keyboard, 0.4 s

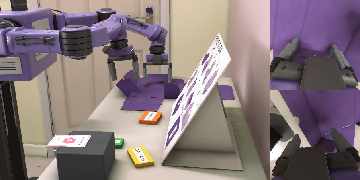R -49 348 1302, 14 99 -2, 92 -13 -37, 92. L 88 400 1393, -1 97 -25, -100 0 7, 93. Base. Camera 1198, -1 30 95, 100 3 0

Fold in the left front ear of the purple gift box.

R> d11 f28 w4 k2 q7
